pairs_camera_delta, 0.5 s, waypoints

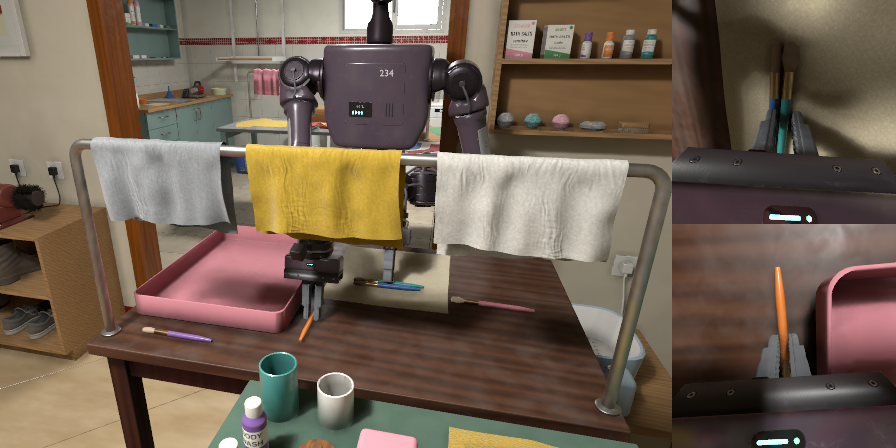R -48 181 930, -4 99 15, -97 -8 21, 10. L 122 122 1069, -8 100 -1, 23 3 97, 18. Base. Camera 510, 0 -94 -35

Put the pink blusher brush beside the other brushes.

R: position x=+0 y=+0 z=+0 rotation rx=-0.1 ry=+0.0 rz=+0.1 grip=-2 | L: position x=+1 y=-16 z=-1 rotation rx=-0.1 ry=+0.5 rz=+0.2 grip=+3
